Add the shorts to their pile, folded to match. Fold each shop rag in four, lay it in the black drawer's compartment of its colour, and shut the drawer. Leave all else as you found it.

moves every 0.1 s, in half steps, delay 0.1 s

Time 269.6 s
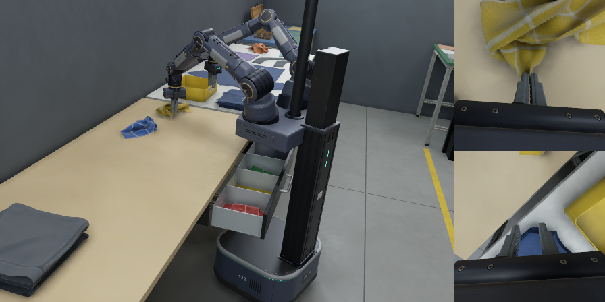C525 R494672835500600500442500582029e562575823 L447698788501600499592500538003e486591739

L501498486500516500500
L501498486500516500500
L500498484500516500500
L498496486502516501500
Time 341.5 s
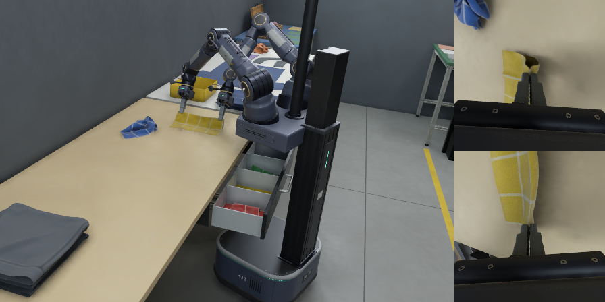C525 R509693760486587453525549584002e553580820 L458694775486587452525549583002e501591753

R506514515486500504500 L506514515488500503500
R505512517489500504500 L508514516488500503500
R505514517488500503500 L508514516486500504500
R506514518486500504500 L508514516488500506500
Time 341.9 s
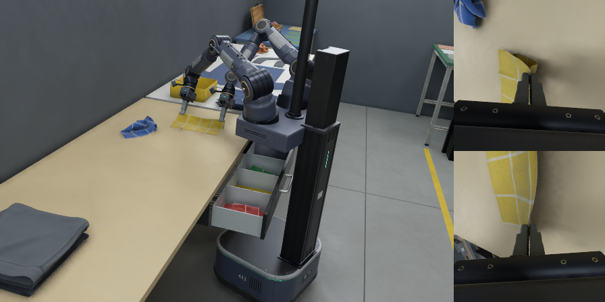C525 R510697764484582445523557578002e559591832 L460697779484581444523558578002e503602759

R508514519486500504500 L508516519489500504500
R508514519489500504500 L506514518489500504500
R506512515490502503500 L506512515489502504500
R506510512492500504500 L504510511490502503500
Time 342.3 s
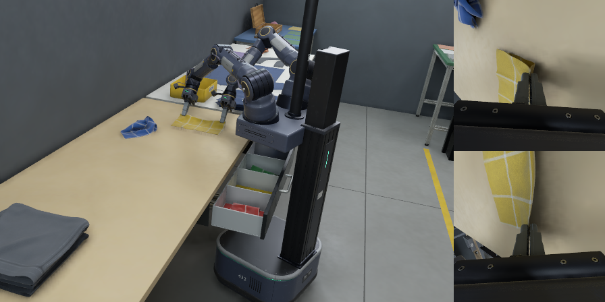C525 R511700768482577439522564574002e564599839 L461700783482577439522564574002e505610762

R505508509493500502500 L505506509494500501500
L502502504
R500500500
hold
